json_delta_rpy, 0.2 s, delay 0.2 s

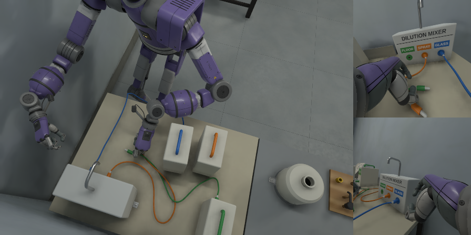R 642 -15 900, 4 72 -69, 68 49 55, 12, tips 18 28 106, 18 66 107, 7 43 74, -10 40 66. L 487 226 829, 32 -29 -90, -85 -50 -14, 12, tips 18 -28 106, 17 -66 108, 7 -43 74, -10 -40 66. Base. Camera 669 494 1840, -38 -17 -91, -51 86 5

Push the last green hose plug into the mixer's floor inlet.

{"left": {"position": {"x": 2.7, "y": -1.5, "z": -4.2}}}
